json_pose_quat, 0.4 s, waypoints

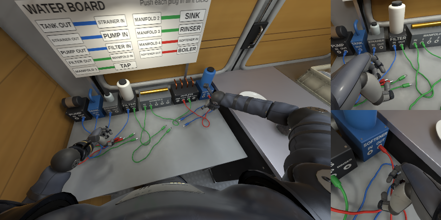R 574 -338 62, 12 36 -93, 48 -84 -26, 14, tips 17 27 106, 17 68 107, 7 43 74, -10 40 66, -22 39 59. L 369 242 152, 18 -47 -87, -93 -36 0, 14, tips 17 -27 106, 17 -67 108, 7 -43 75, -10 -40 66, -22 -39 59. Base. Head -6 54. Camera 123 -7 702, 58 -6 -81, -10 -100 0
{"right": {"position": [0.574, -0.338, 0.062], "rotation": [0.161, -0.953, -0.236, -0.105], "gripper": 0.014, "thumb": [0.017, 0.027, 0.106], "index": [0.017, 0.068, 0.107], "middle": [0.007, 0.043, 0.074], "ring": [-0.010, 0.040, 0.066], "little": [-0.022, 0.039, 0.059]}, "left": {"position": [0.369, 0.242, 0.152], "rotation": [0.147, 0.796, -0.548, 0.212], "gripper": 0.014, "thumb": [0.017, -0.027, 0.106], "index": [0.017, -0.067, 0.108], "middle": [0.007, -0.043, 0.075], "ring": [-0.010, -0.040, 0.066], "little": [-0.022, -0.039, 0.059]}, "base": [0.000, 0.000, 0.000], "head": [-0.099, 0.948]}

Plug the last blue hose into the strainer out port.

{"right": {"position": [0.550, -0.275, 0.052], "rotation": [0.228, -0.886, -0.402, -0.034], "thumb": [0.017, 0.026, 0.106], "index": [0.017, 0.067, 0.108], "middle": [0.007, 0.043, 0.075], "little": [-0.021, 0.039, 0.059]}, "left": {"position": [0.370, 0.243, 0.152], "rotation": [0.145, 0.798, -0.544, 0.214], "gripper": 0.013, "index": [0.017, -0.066, 0.108], "little": [-0.021, -0.039, 0.059]}}
